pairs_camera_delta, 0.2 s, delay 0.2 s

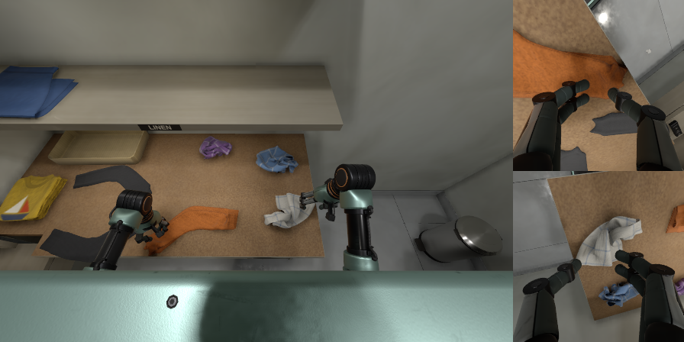R 201 122 686, -17 45 88, -98 -18 -10, 49, tips 0 -34 146, 12 32 146, -12 32 146. L -389 243 742, -14 65 75, -66 50 -56, 26, tips 0 22 145, 12 -21 146, -12 -21 146. Base. Head 0 58. Camera 1618, 0 -53 -85

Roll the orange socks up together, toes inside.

R: position x=+0 y=+0 z=+0 thumb thumb_x=+0 thumb_y=+0 thumb_z=+0 index index_x=+0 index_y=+0 index_z=+0 middle middle_x=+0 middle_y=+1 middle_z=+0 | L: position x=-7 y=+7 z=-6 rotation rx=+8.7 ry=+7.0 rz=-4.3 thumb thumb_x=+0 thumb_y=-1 thumb_z=+0 index index_x=+0 index_y=+0 index_z=+0 middle middle_x=+0 middle_y=+1 middle_z=+0 | base forward=+0 left=+0 turn_left=+0.0 | head pan=-0.1 tilt=+0.0
